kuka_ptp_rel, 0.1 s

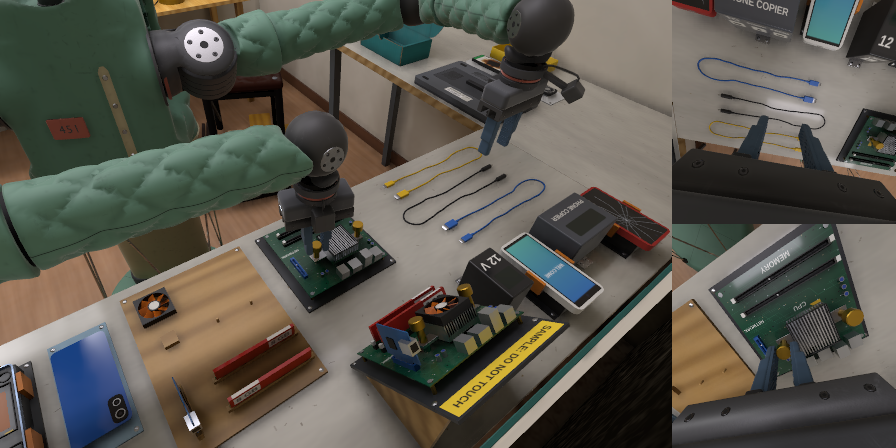R joints 100 -3 -92 99 -80 86 -75, 544 328 62, -1 0 -100, 6 100 0, 18. L joints 52 100 -36 111 101 -102 28, 519 690 170, 0 0 -100, 22 -98 0, 44. Torso joints 511. Camera 975 165 583, -64 29 -71, 39 92 3

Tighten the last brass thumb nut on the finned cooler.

R: PTP_REL {A1 0.55, A2 0.00, A3 -0.49, A4 0.06, A5 0.40, A6 -0.62, A7 11.50}
R: GRIP(10.3)
